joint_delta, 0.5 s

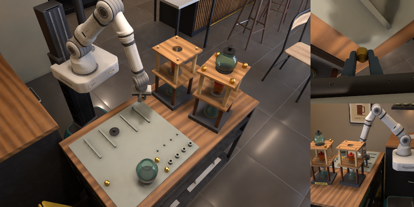R joints -6 38 124 29 31 30, 445 95 71, -18 23 -96, -78 -63 0, 23. Torso joints 545. Camera 1094 -644 1082, -40 55 -73, 79 61 2

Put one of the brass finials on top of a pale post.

R496358468425649656477
